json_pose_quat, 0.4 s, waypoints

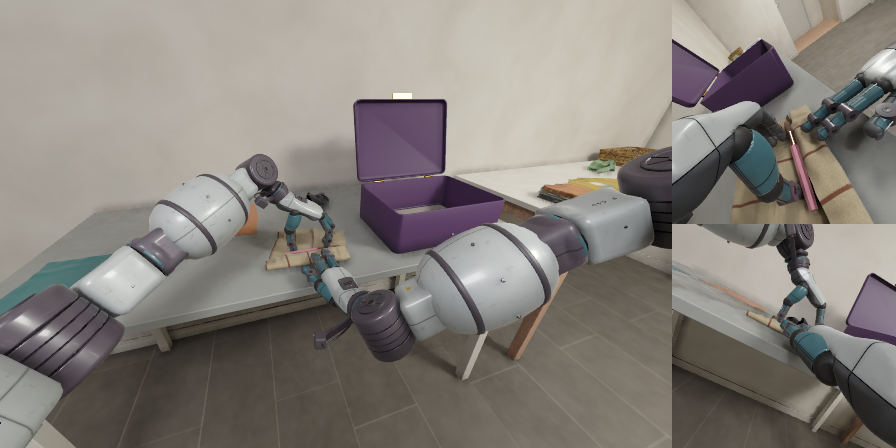R 720 -129 749, 46 11 -88, 89 -2 46, 35, tips 73 128 92, 38 178 119, 6 190 126. L 892 -121 821, 1 -3 -100, -3 100 -3, 79, tips 21 -9 153, 30 -108 155, 6 -108 155. Base. Head -16 28. Camera 278 -25 1212, 85 -24 -47, -28 -96 0
{"right": {"position": [0.720, -0.129, 0.749], "rotation": [0.127, 0.683, 0.688, 0.208], "gripper": 0.035, "thumb": [0.073, 0.128, 0.092], "index": [0.038, 0.178, 0.119], "middle": [0.006, 0.190, 0.126]}, "left": {"position": [0.892, -0.121, 0.821], "rotation": [0.005, -0.014, 1.000, -0.015], "gripper": 0.079, "thumb": [0.021, -0.009, 0.153], "index": [0.030, -0.108, 0.155], "middle": [0.006, -0.108, 0.155]}, "base": [0.000, 0.000, 0.000], "head": [-0.281, 0.485]}

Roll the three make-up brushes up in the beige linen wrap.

{"right": {"position": [0.726, -0.129, 0.748], "rotation": [0.124, 0.684, 0.689, 0.206], "gripper": 0.034, "thumb": [0.072, 0.128, 0.092], "index": [0.037, 0.177, 0.120], "middle": [0.005, 0.188, 0.128]}, "left": {"thumb": [0.021, -0.008, 0.153]}}
